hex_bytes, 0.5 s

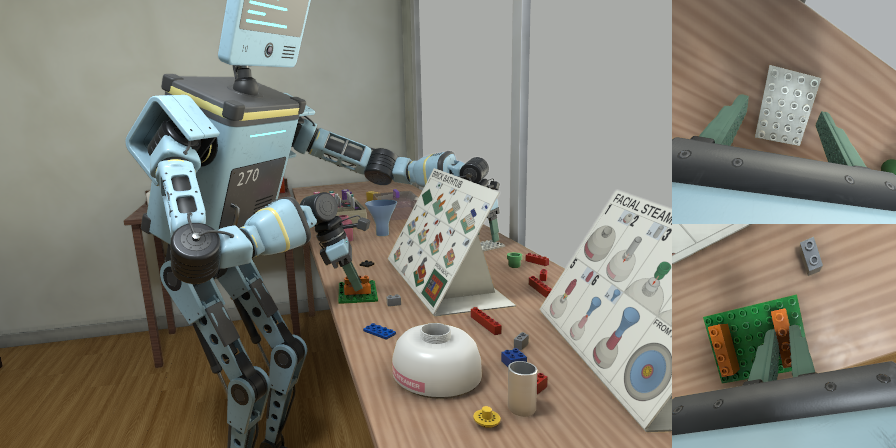R 21 438 1167, 38 92 -1, -2 0 -100, 14. L 436 439 1528, 18 98 8, 42 0 -91, 79. Base. Camera 478, -2 24 97, 100 7 0

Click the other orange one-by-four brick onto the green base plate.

7F18078247FC7F97F2FFB800800800800800800482800800800
